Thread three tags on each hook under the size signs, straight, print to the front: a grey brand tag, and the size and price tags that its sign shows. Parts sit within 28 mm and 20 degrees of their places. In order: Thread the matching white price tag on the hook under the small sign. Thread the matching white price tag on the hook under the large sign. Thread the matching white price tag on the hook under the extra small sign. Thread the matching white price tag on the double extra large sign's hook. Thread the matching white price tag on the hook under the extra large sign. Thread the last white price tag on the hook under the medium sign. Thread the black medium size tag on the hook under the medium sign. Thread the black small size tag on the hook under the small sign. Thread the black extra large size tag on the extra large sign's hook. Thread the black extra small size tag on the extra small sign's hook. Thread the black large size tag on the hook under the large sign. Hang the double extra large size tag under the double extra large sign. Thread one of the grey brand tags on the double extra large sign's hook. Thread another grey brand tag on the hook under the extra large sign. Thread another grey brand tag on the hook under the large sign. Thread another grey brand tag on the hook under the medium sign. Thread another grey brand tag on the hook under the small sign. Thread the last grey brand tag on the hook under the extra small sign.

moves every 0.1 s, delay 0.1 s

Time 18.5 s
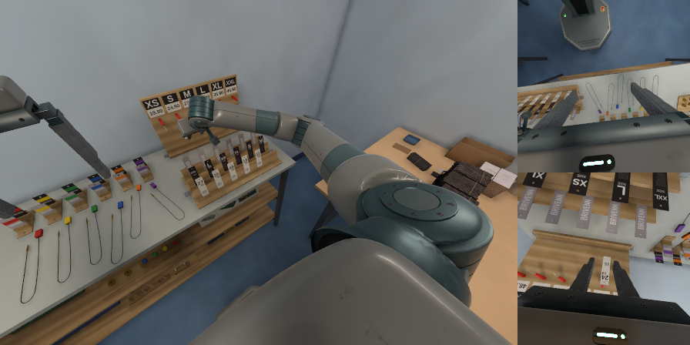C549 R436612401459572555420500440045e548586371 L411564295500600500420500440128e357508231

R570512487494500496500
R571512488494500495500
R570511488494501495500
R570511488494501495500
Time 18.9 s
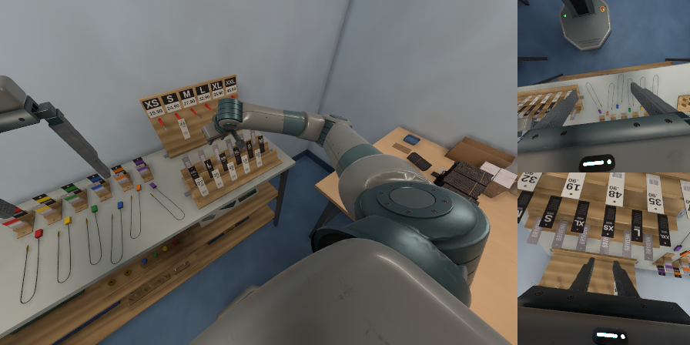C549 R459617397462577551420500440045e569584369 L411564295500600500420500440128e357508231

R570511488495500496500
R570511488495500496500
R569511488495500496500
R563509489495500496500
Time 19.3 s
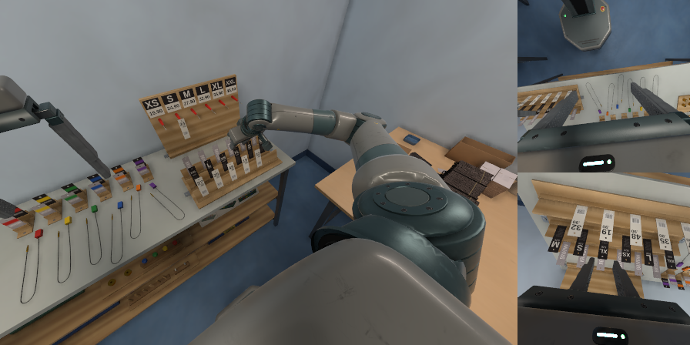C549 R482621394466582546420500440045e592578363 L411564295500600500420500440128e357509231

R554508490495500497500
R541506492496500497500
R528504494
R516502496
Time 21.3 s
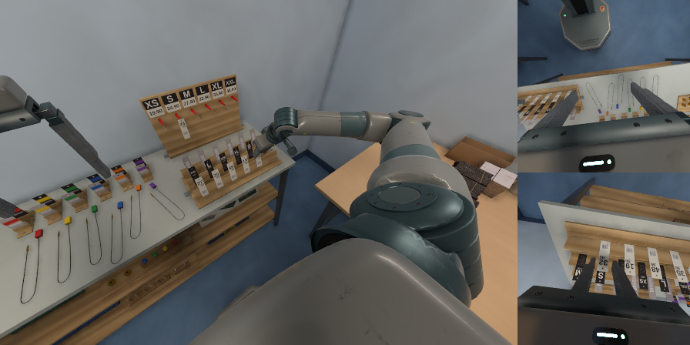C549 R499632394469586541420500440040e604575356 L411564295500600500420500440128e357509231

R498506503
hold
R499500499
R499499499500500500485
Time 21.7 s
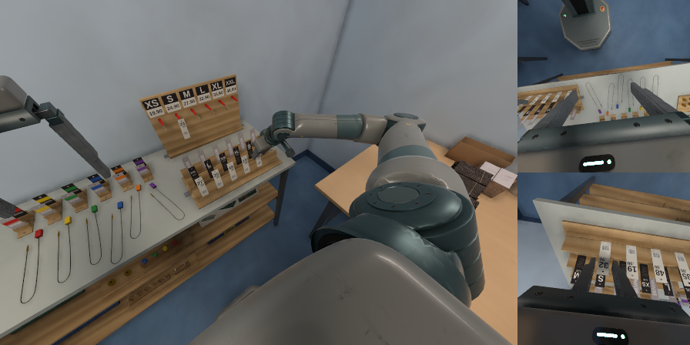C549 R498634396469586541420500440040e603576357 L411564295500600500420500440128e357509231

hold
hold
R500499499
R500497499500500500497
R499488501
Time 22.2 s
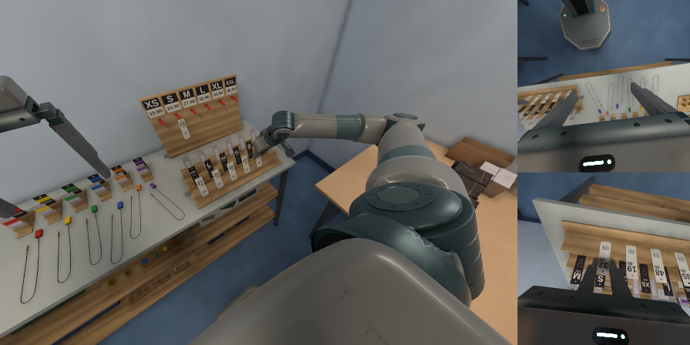C549 R498634396469586541420500440028e603576357 L411564295500600500420500440128e357509231

R497477503
R494462506
R492450508
R491442510
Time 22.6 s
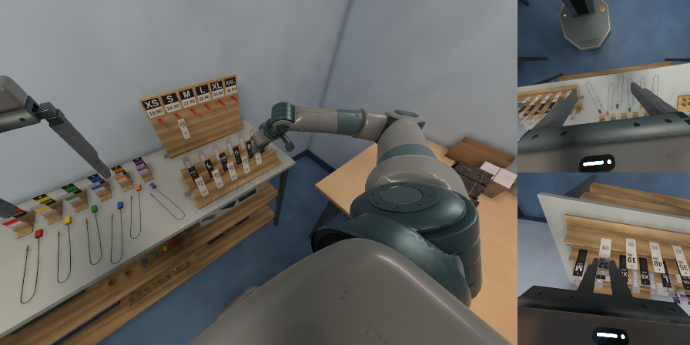C549 R497624398469586541420500440028e601573359 L411564295500600500420500440128e356509231

R489439512501500500500
R481443516502500501500
R470451520504500503500
R457468525507500505500
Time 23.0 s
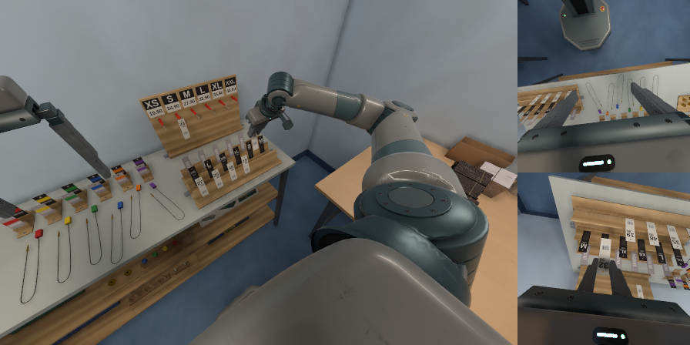C549 R492607402469585542420500440028e597570362 L411564295500600500420500440128e356509231

R447484528509500506500
R441496529511500507500
R440501530511500508500
R443506531510500507500
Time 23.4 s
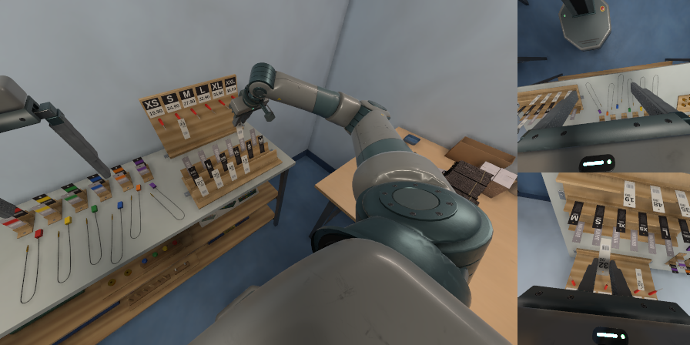C549 R475602412463579549420500440028e582572368 L411564295500600500420500440128e357508231

R448511531509500506500
R458517530506500505500
R468521528504500503500
R479520522
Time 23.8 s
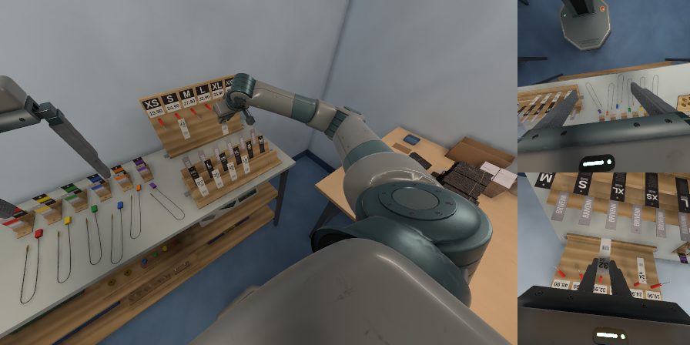C549 R457607423458572556420500440028e567580371 L411564295500600500420500440128e357508231

R487515515
R494509508
hold
hold
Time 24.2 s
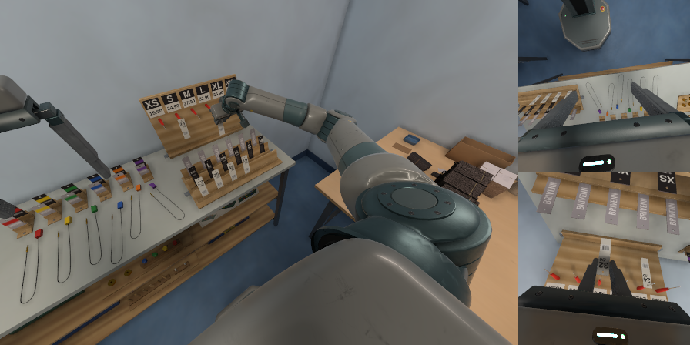C549 R454611428458571556420500440028e563582371 L411564295500600500420500440128e357508231

hold
hold
R496498504
R493497509
R489496514
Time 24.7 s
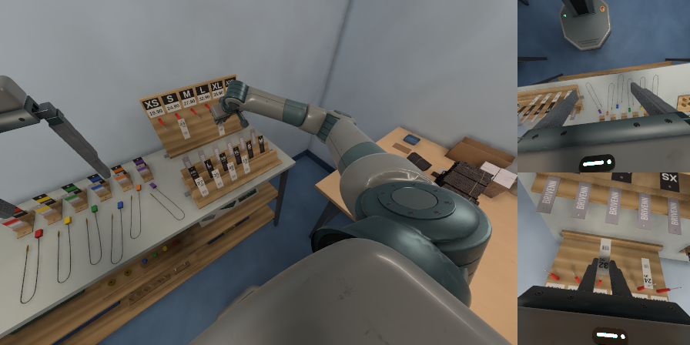C549 R453611429458571556420500440028e562581371 L411564295500600500420500440128e357508231

R488497515
R489498514
R491498512
R493499508
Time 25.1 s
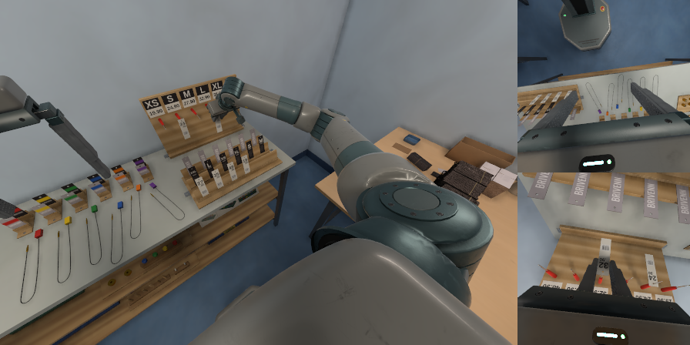C549 R449611434458571556420500440028e557581372 L411564295500600500420500440128e357508231

R495499505
hold
hold
hold
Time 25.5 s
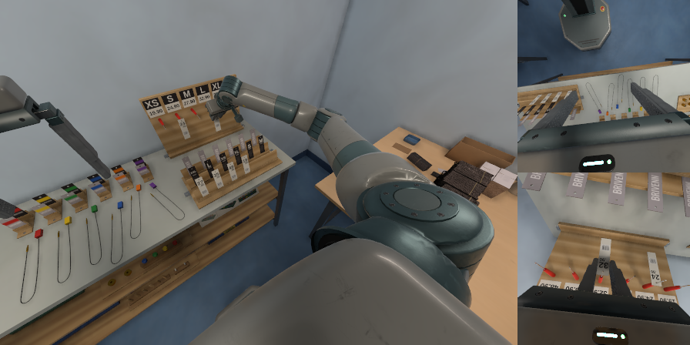C549 R448611436458571556420500440028e556581372 L411564295500600500420500440128e357508231

hold
R496498505
R492498511
R489498514
R489499514501500500500
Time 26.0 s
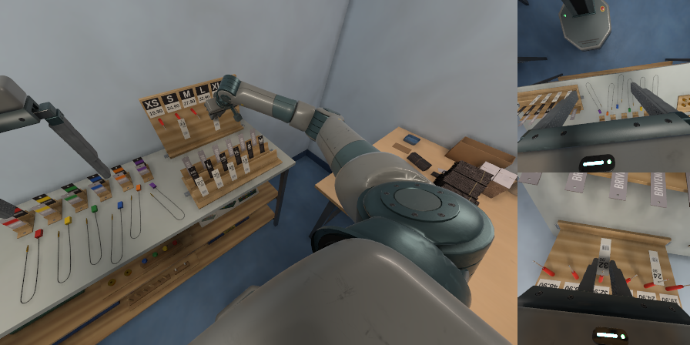C549 R446611439458571556420500440028e553580373 L411564295500600500420500440128e357508231

R491499511
R494499508
R496499504
R498499502500500500512
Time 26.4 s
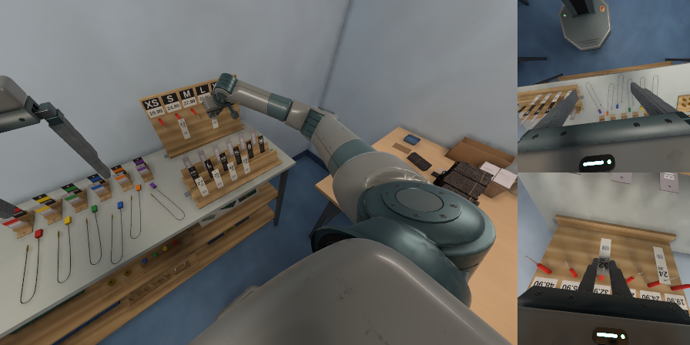C549 R443611442458571557420500440028e549580373 L411564295500600500420500440128e357508231

hold
hold
hold
R502498497
R508498489
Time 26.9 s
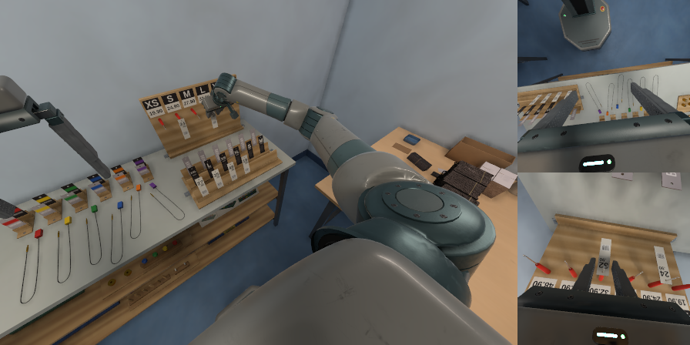C549 R443611443458571556420500440040e549580373 L411564295500600500420500440128e357508231

R515498478500500500505
R525499465
R533499454e539509493
R538502447499500499500e543507492
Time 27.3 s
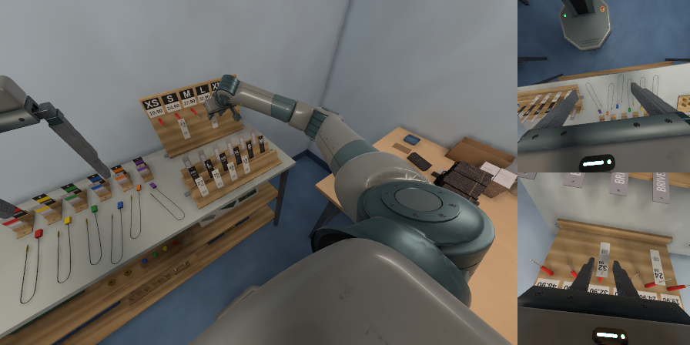C549 R448611435458571557420500440045e558581372 L411564295500600500420500440128e357508231

R541505443497500498500e542505491
R541510441495500497500
R541514441493500495500
R541516440492500495500
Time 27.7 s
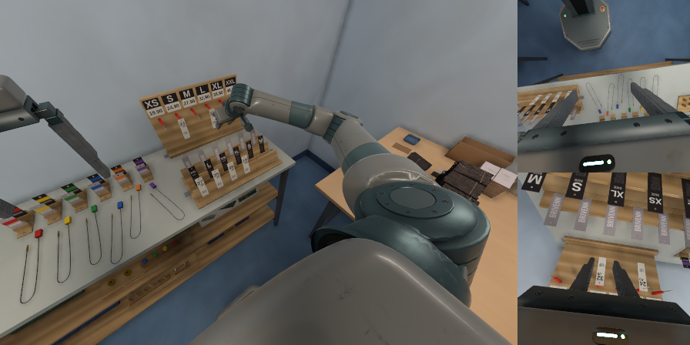C549 R462613417459573555420500440045e573582369 L411563295500600500420500440128e357508231

R542516440492500494500
R542517440492500494500
R542517441492500494500
R538516445492500494500
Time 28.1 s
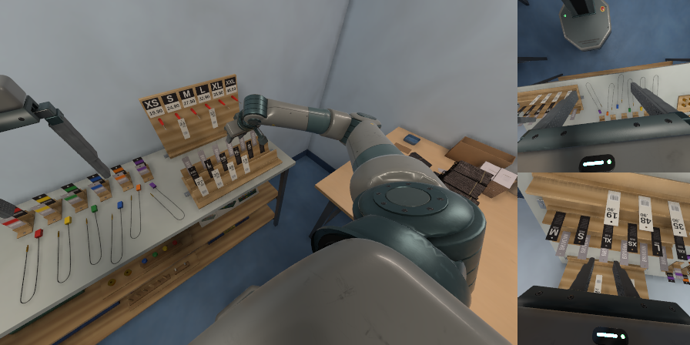C549 R474618400464579549420500440045e582581366 L411563295500600500420500440128e357508231

R534513451493500495500
R526510462495500496500
R518507473496500497500
R510504485
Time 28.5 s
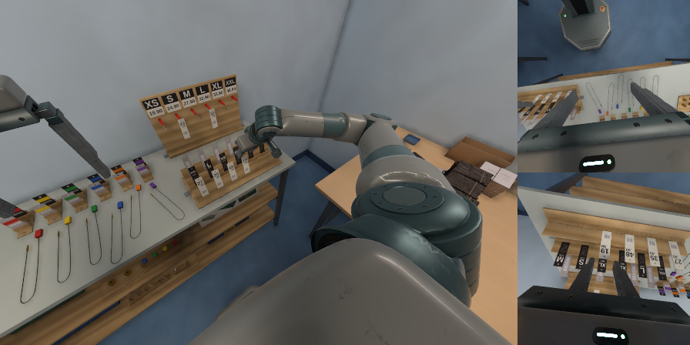C549 R485623384468584543420500441045e590580363 L411563295500600500420500440128e357509231

hold
hold
R500499498
hold
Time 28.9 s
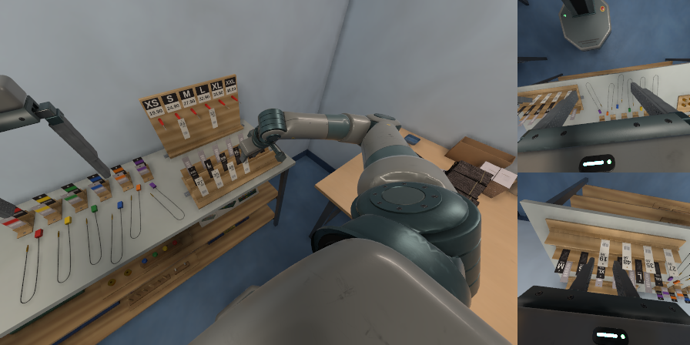C549 R488624380469586541420500441045e592579362 L411563295500600500420500440128e357508231

hold
R497507503500500500497
R494515507500500500495
R492523510
R491524511
R493520509
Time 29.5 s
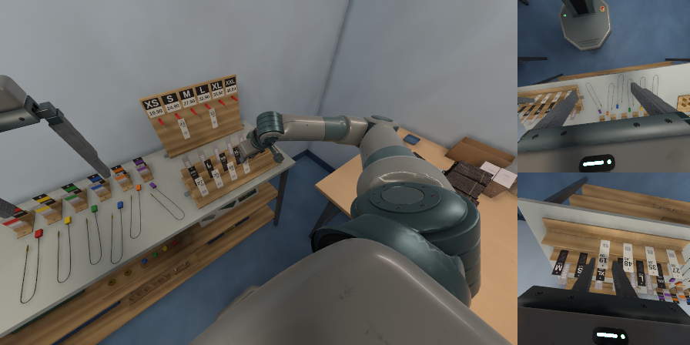C549 R486628382469586541420500441040e591581362 L411563295500600500420500440128e357508231

R495513506
R497507503
hold
hold
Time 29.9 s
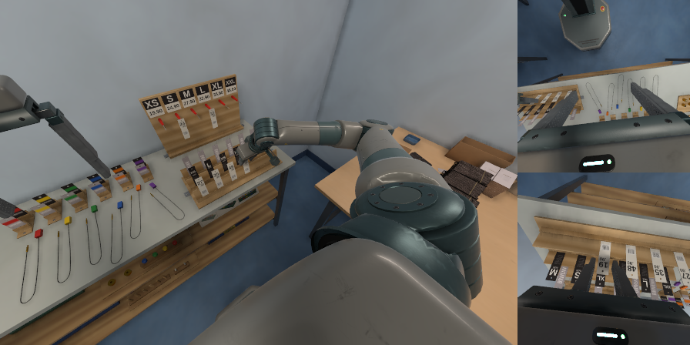C549 R484634385469586541420500441040e589584362 L411563295500600500420500440128e357508231

R500499499500500500485
hold
hold
hold
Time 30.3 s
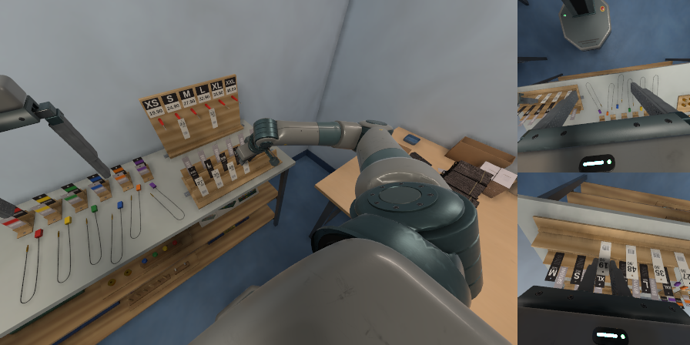C549 R484634385469586541420500440028e589584362 L411563295500600500420500440128e357508231

R500497499
R499488501
R497476503
R494460507
R492448509
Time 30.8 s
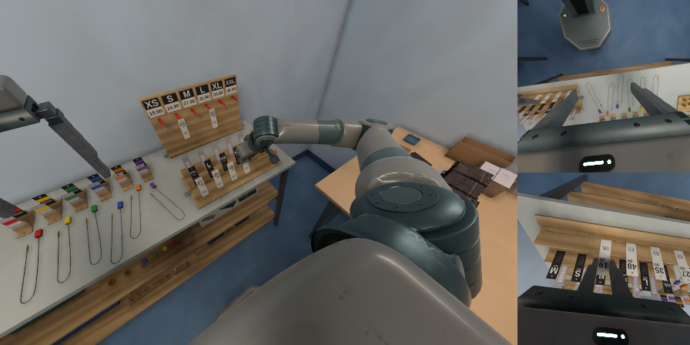C549 R484630386469586541420500441028e588582363 L411563295500600500420500440128e357508231

R491439511
R488437511
R476442509502500501500
R462453505503500502500
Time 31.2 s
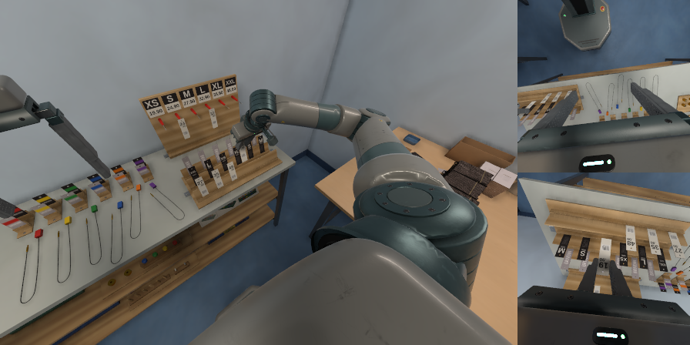C549 R481613390469586541420500441028e584576367 L411563295500600500420500440128e357508231

R447471500505500503500
R438486496506500504500
R433496493506500504500
R431499492506500505500
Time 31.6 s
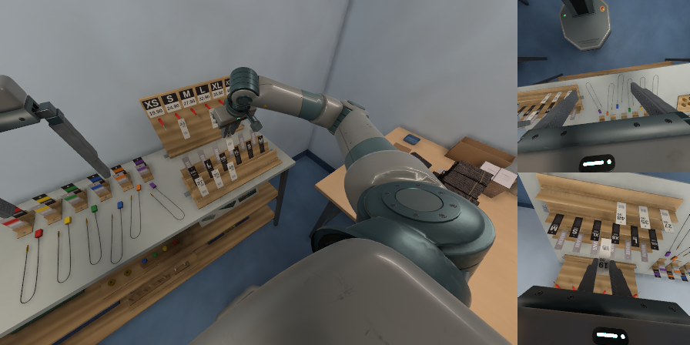C549 R466601391467583545420500440028e567575372 L411563295500600500420500440128e357508231

R431500492507500505500
R431500492507500505500
R432501492507500505500
R432501493506500505500e438510492
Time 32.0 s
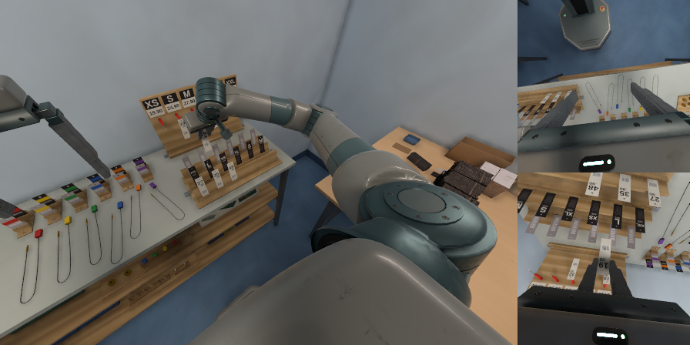C549 R440602388463577551420500441028e540578373 L411563295500600500420500440128e357508231

R434505497506500504500e443511490
R438509503505500504500
R449516511504499503500
R462520518
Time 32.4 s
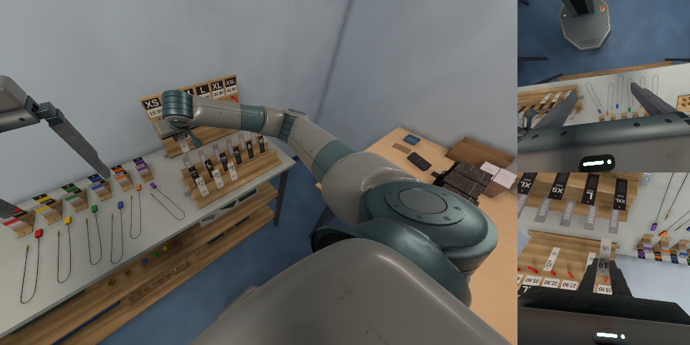C549 R418604388460573555419500441028e522581370 L411564295500600500420500440128e357508231

R476520518502499502500
R486516515
R494510509501500501500
hold
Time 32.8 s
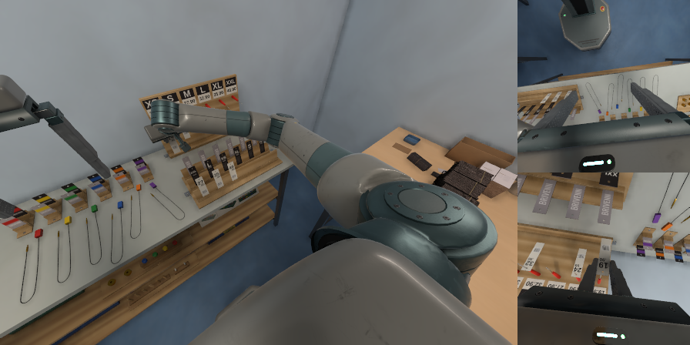C549 R409610393458571557420500440028e519583368 L411563295500600500420500440128e357508231

hold
hold
hold
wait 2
R502499500
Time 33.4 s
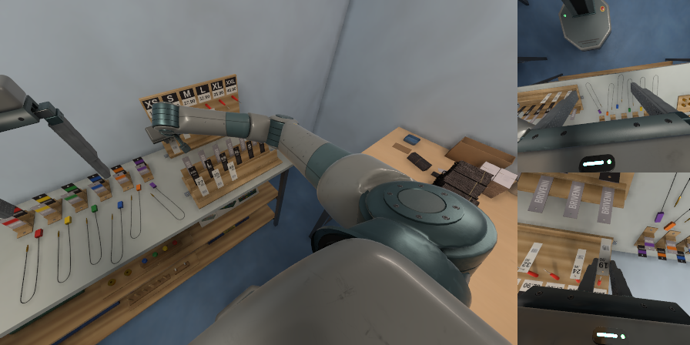C549 R409611394458571557420500440028e519583368 L411563295500600500420500440128e357508231

hold
hold
hold
R498497505
R494496510
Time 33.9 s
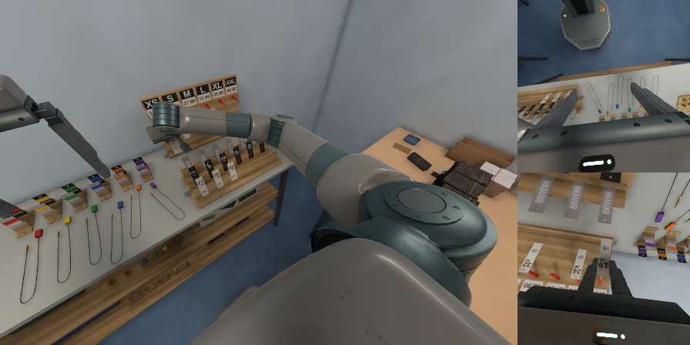C549 R409611394458571557420500440028e519583368 L411563295500600500420500440128e357508231

R490496515
R488498516
R489499515
R491499512
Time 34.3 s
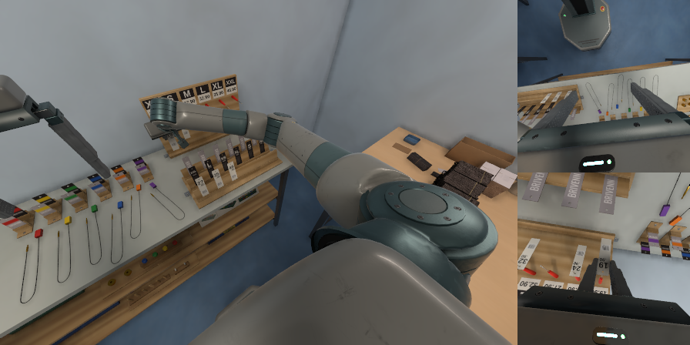C549 R405611400458571557420500440028e516581368 L411563295500600500420500440128e357508231

R494499508
R497498505e494503497
R499499503e496502498
Re497503498
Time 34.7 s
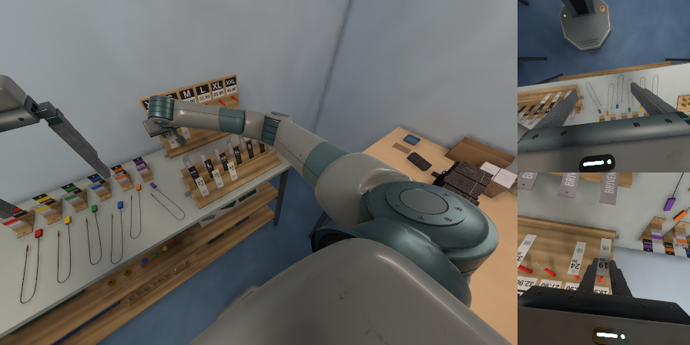C549 R403611402458571557420500440028e515581368 L412563295500600500420500440128e357508231

hold
hold
hold
R497498505
R492498511
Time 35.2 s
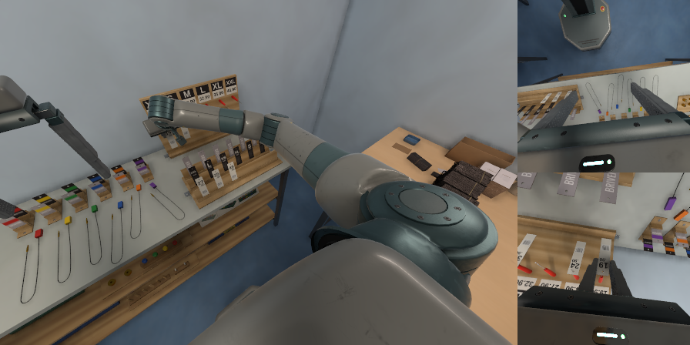C549 R403611403458571557420500440028e514582367 L411564295500600500420500440128e357508231

R489498515
R490498515
R492499512
R495499508
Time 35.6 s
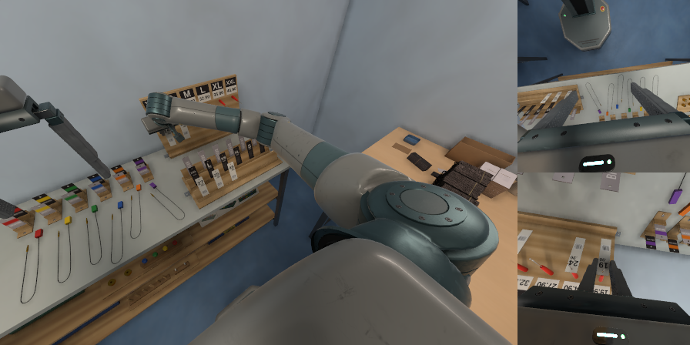C549 R400611407458571557420500440028e512580367 L411564295500600500420500440128e357508231

R497499505
R499499502500500500512
hold
hold
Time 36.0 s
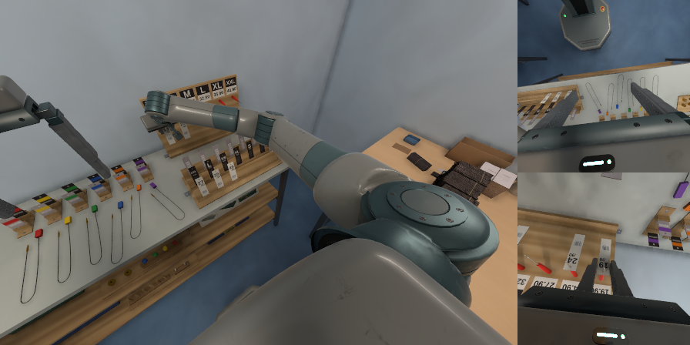C549 R398611409458571557420500440040e510579367 L412564295500600500420500440128e357508231

hold
R502499498
R508499490
R516499479500500500505
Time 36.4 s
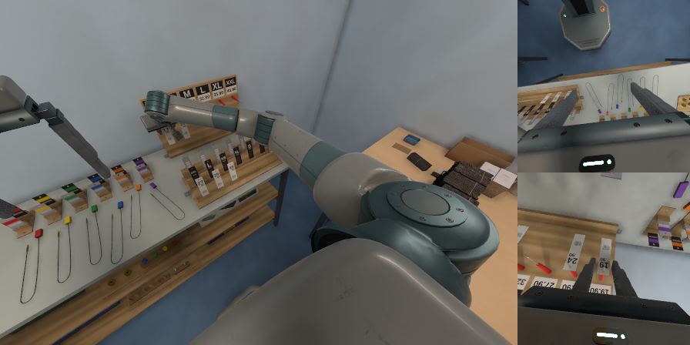C549 R399611408458571557420500440040e511580367 L412564295500600500420500440128e357508231

R525499466
R534499456500500500507e526513504
R544501454499500499500e532515504
R553505457497500498500e538516504
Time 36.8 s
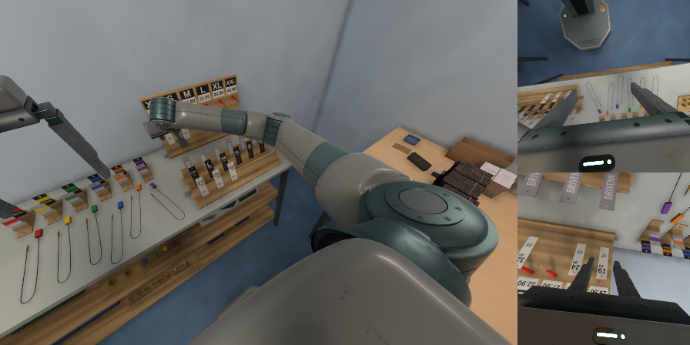C549 R409611396458571557420500440047e519583368 L412564295500600500420500440128e357508231

R560508465496500497500
R565512470494500496500
R568513474494501496500
R569514476493501495500
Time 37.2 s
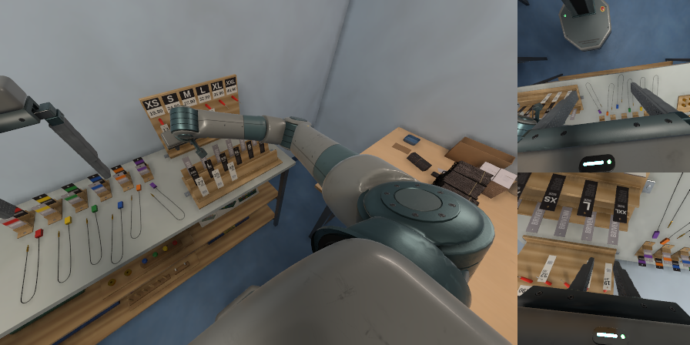C549 R429615385460575553420500440047e535587370 L411564295500600500420500440128e357509231

R569514476493500495500
R569514476493500495500
R569513475494500495500
R568513476494500495500e555500494
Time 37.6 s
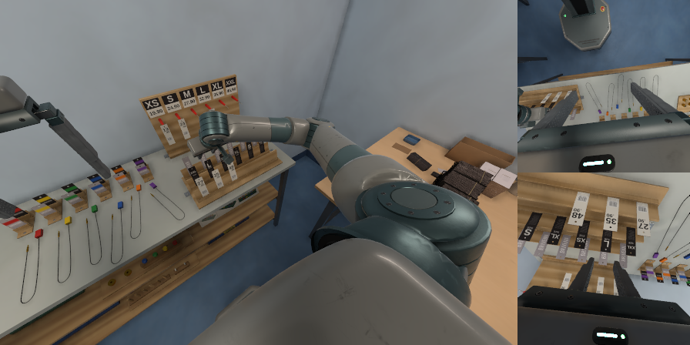C549 R451619378464580548420500440047e554587370 L411564295500600500420500440128e357509231

R562512478494500495500e551500493
R555511480494500495500
R542508485
R530505489497501497500
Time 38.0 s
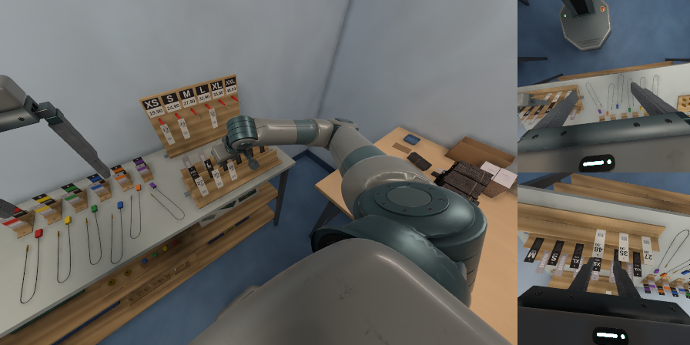C549 R470623371468585543420500440047e570586368 L411563295500600500420500440128e357508231

R517503493
hold
R502500498
hold
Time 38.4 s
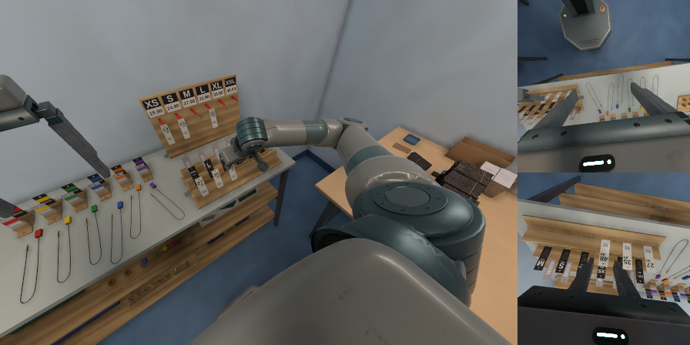C549 R474624370469586542419500441047e573586367 L411563295500600500420500440128e357508231

hold
hold
hold
R499499499
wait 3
R497507502500500500496
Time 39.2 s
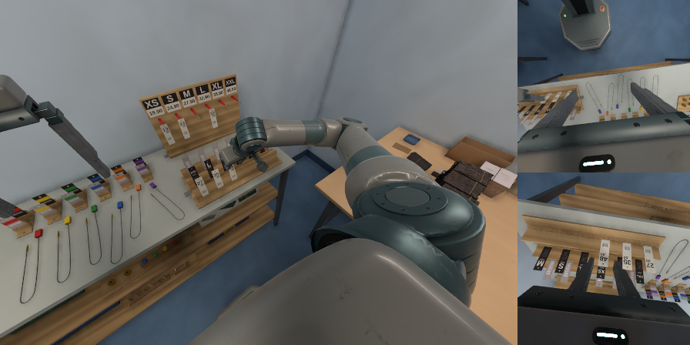C549 R474624370470586542419500441047e573586367 L411563295500600500420500440128e357508231

R494516507500500500493
R492523510
R491524511
R493520509
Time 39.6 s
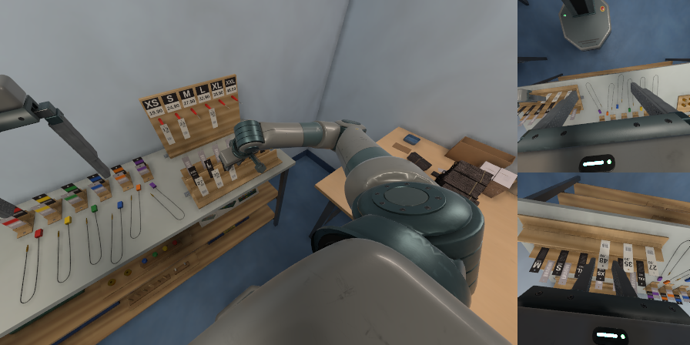C549 R472628372470586541419500441040e572588367 L411563295500600500420500440128e357508231

R495513506
R498507503
hold
hold
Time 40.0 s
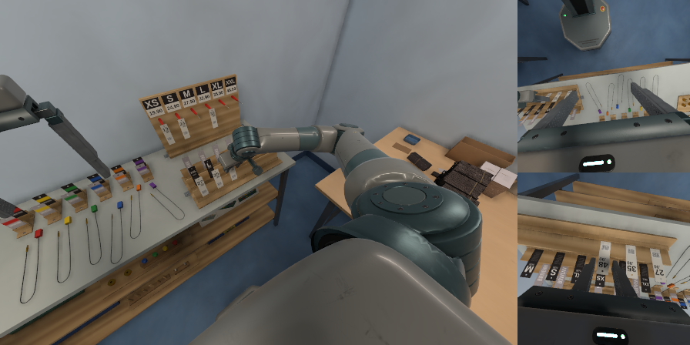C549 R470634375470586541419500441040e572590366 L411563295500600500420500440128e357508231

R500499499500500500485
hold
hold
hold
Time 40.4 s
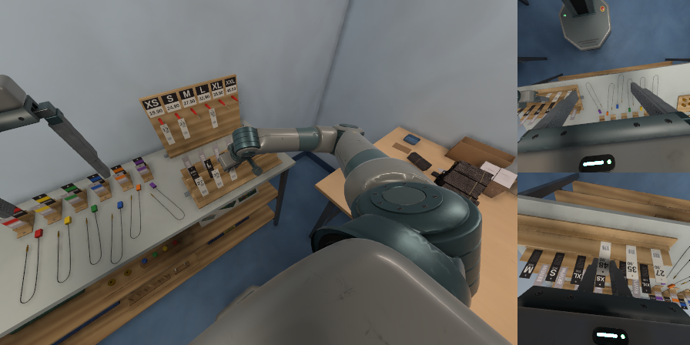C549 R470634375470586541419500441027e572590366 L411563295500600500420500440128e357508231

R500497500
R499488501
R497476504
R494460507
R492448509
